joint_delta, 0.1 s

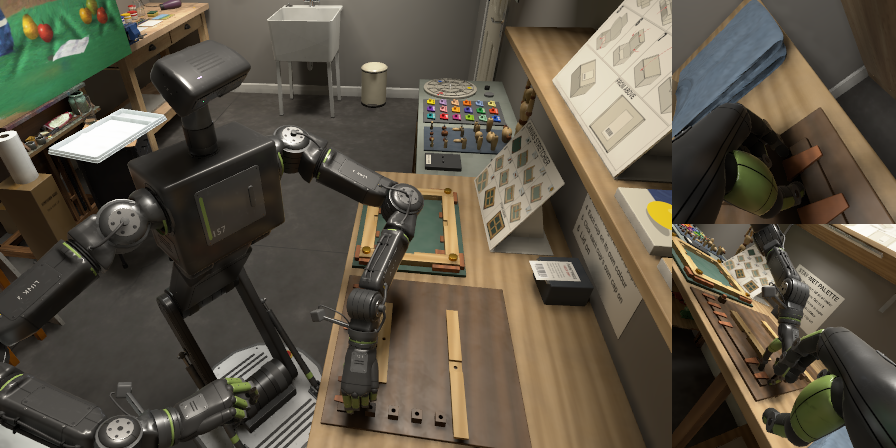R joints 40 77 -58 105 147 -52 -89, 384 -222 151, 8 50 -86, 14 85 51, 36, tips 15 22 124, 24 72 125, 6 72 125, -10 40 66, -22 39 59. L joints 68 27 -94 95 54 -43 24, 474 -8 25, 0 0 -100, -59 81 0, 17, tips 15 -24 125, 15 -70 125, 6 -43 74, -10 -41 66, -21 -39 59. Torso joints 443. Base. Camera 840 -385 926, -57 54 -61, 70 71 -3

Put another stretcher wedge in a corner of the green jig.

R500500500500500500500499t500500500i500500500m500501500r500500500l500500500 L500500500500500500500491t500494500i500505500m500500500r500500500l500500500 B500500500
